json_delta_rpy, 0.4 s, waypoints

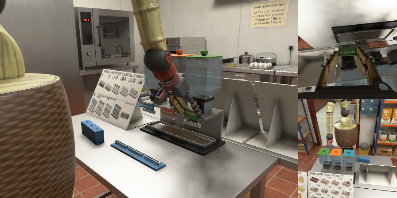R 591 -264 174, 66 -11 -74, 26 96 9, 69. Base. Camera -208 -598 435, 81 53 -24, 54 -84 -2

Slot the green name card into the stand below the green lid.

{"arm": {"position": {"x": -0.5, "y": 0.4, "z": -5.3}, "rotation": {"roll": 0.4, "pitch": 0.4, "yaw": 0.5}, "grip": 0.45}, "base": {"forward": 0.0, "left": -0.1, "turn_left": 0.0}}
